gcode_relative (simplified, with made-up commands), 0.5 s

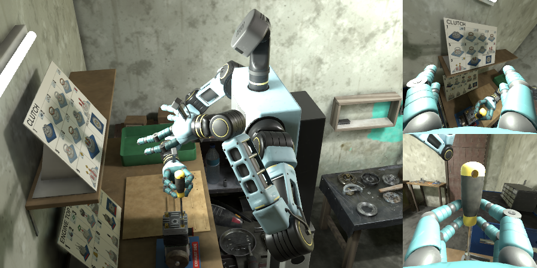R 328 80 366, -9 100 -4, 99 9 8, 23, tips 19 -18 129, 19 21 131, -19 17 130, -19 -18 130. L 384 204 695, 74 -59 -32, -54 -81 23, 112, tips 19 66 131, 19 -66 131, -19 -66 131, -19 66 131. Base. Camera 399 1167 1305, -11 -83 -55, -99 16 -3

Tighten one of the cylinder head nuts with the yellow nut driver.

T1 G91 G1 X0.1 Y-0.9 Z-6.8 A0.0 B0.0 C5.6 S8.7
T2 G91 G1 X-0.4 Y-0.3 Z0.1
